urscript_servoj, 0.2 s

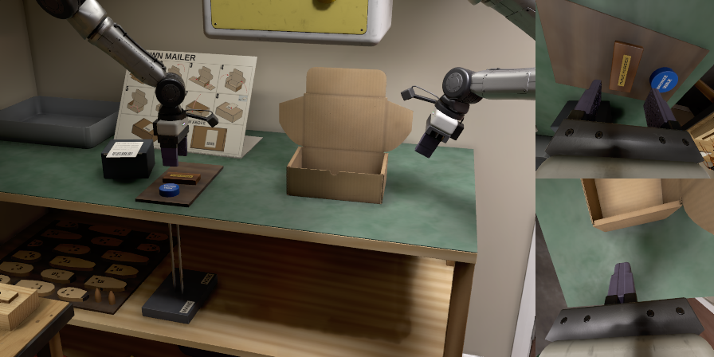R joints 17 55 -56 114 63 -59 -47, 334 -221 971, -2 42 -91, 100 3 0, 0. L joints 51 70 -112 113 44 -46 -18, 262 389 918, 0 0 -100, -99 -12 0, 67. Torso joints 741. Base. Camera -1067 -268 1468, 88 27 -39, 29 -96 -1
servoj([0.3018, 0.9631, -0.9736, 1.9949, 1.1032, -1.0379, -0.8194]) # right
rq_move(255) # right
servoj([0.8932, 1.2303, -1.9628, 1.9714, 0.7617, -0.8023, -0.3137]) # left
rq_move(74) # left
set_torso([0.741])
set_base([0.000, 0.000, 0.0000])

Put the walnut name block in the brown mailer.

servoj([0.8914, 1.2360, -1.9659, 1.9663, 0.7627, -0.7936, -0.3313]) # left
set_base([0.000, 0.000, -0.0002])
